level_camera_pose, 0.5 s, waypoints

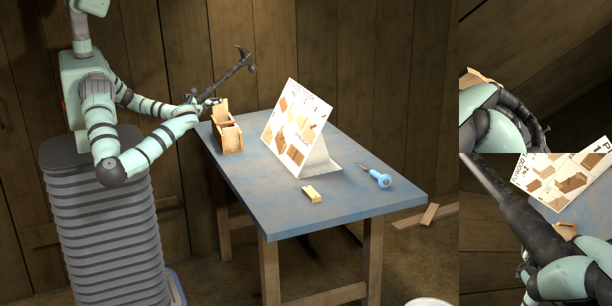R -192 594 1755, -40 -30 87, 59 64 49, 0, tips 33 55 80, 18 29 63, -2 28 60. L -91 777 2217, 97 -19 -18, -21 -13 -97, 0, tips 15 -35 90, 16 -43 91, 6 -38 55. Base. Camera 973, -3 42 91, 100 8 0
R452649689460470587559564549000t500500500i500500500m500500500 L477694804597481482479487403000t500500500i500500500m500500500 B500500500

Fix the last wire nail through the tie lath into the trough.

R452649688460470586561562550000t497507495i500498491m499502492 L478694804597481482480487403000t501497498i500502499 B500500499
